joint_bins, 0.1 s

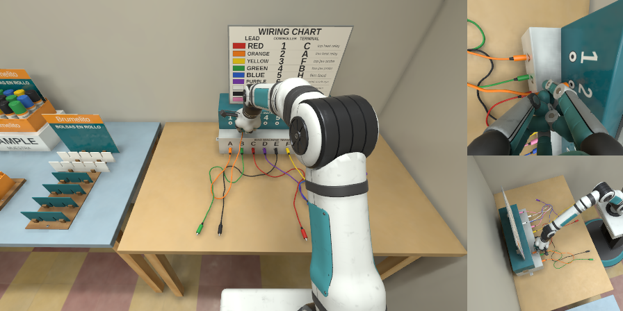R joints -11 32 85 3 38 67, 753 143 976, 41 11 -91, 51 -85 13, 11, tips 0 24 106, 11 -10 150, 3 4 145, 5 -10 126, 23 9 80. Torso joints 608. Base. Head 0 45. Camera 24 188 1557, 71 0 -71, 0 -100 0

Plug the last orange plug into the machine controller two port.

128 128 128 128 128 127 34 128 128 128 128 128 128 128 128 128 128 128 128 128 128 128 128 128 128 128 128 128
